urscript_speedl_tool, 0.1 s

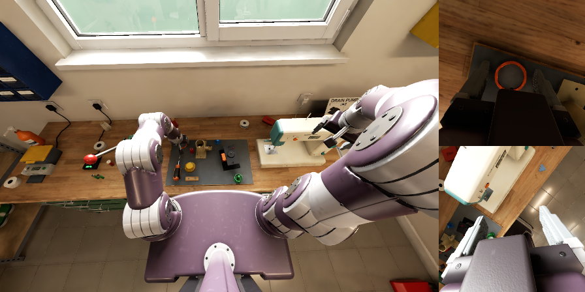R 403 442 301, 21 95 24, 75 1 -66, 94. L -259 852 541, -5 93 36, 99 0 14, 77. Base. Camera 883, 0 86 52, 100 0 0

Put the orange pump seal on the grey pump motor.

speedl(in_tool([0.000, 0.000, 0.000, 0.00, 0.00, 0.00]), a=5) # right
rq_move(0) # right
speedl(in_tool([0.000, 0.000, 0.000, 0.00, 0.00, 0.00]), a=5) # left
rq_move(48) # left
set_base([0.000, 0.000, 0.00])
